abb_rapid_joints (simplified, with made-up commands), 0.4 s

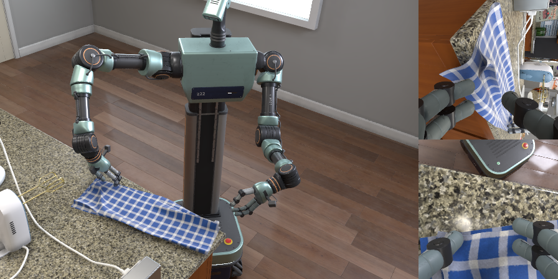R joints -44 117 92 136 -59 -69, 377 -473 938, -22 29 -93, 54 83 14, 48, tips 0 -34 146, 12 32 147, -12 32 147. L joints 30 -5 72 60 -80 105, 626 -13 975, 24 -90 -37, 5 -37 93, 26, tips 0 22 145, 12 -21 146, -12 -21 146. Torso joints 740. Camera 1742 -362 2061, -81 17 -56, 17 98 6
T_ROB_R: MoveAbsJ [-44.2,116.9,92.0,135.8,-58.7,-69.0], v10, fine, tool0;
T_ROB_R: g_MoveTo 48.2;
T_ROB_R: Set_thumb [0.0,-33.7,146.2];
T_ROB_R: Set_index [11.5,31.6,146.6];
T_ROB_R: Set_middle [-11.5,31.6,146.7];
T_ROB_L: MoveAbsJ [29.6,-5.2,72.3,60.4,-79.6,104.7], v10, fine, tool0;
T_ROB_L: g_MoveTo 25.9;
T_ROB_L: Set_thumb [0.0,21.9,145.2];
T_ROB_L: Set_index [11.5,-21.2,146.4];
T_ROB_L: Set_middle [-11.5,-20.9,146.3];
Set_torso [739.6];

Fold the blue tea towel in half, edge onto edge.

T_ROB_R: MoveAbsJ [-44.5,116.7,91.9,136.1,-58.5,-69.5], v10, fine, tool0;
T_ROB_R: g_MoveTo 48.4;
T_ROB_R: Set_thumb [0.0,-33.7,145.2];
T_ROB_R: Set_index [11.5,31.1,146.5];
T_ROB_R: Set_middle [-11.5,31.2,146.6];
T_ROB_L: MoveAbsJ [32.2,-8.2,64.5,58.2,-75.5,89.8], v100, fine, tool0;
T_ROB_L: g_MoveTo 25.6;
T_ROB_L: Set_thumb [0.0,21.7,145.1];
T_ROB_L: Set_index [11.5,-21.0,146.3];
T_ROB_L: Set_middle [-11.5,-21.6,146.4];
